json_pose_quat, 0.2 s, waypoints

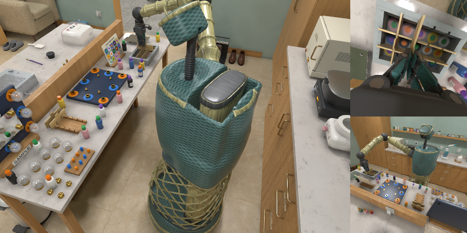R 805 -446 95, -4 -1 -100, -38 92 1, 3. Base. Camera -458 755 1015, 43 -57 -70, -78 -63 2
{"arm": {"position": [0.805, -0.446, 0.095], "rotation": [0.023, 0.195, -0.981, 0.002], "gripper": 0.003}, "base": [0.000, 0.000, 0.000]}

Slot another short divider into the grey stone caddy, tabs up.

{"arm": {"position": [0.807, -0.446, 0.092], "rotation": [0.021, 0.195, -0.981, 0.002], "gripper": 0.000}}
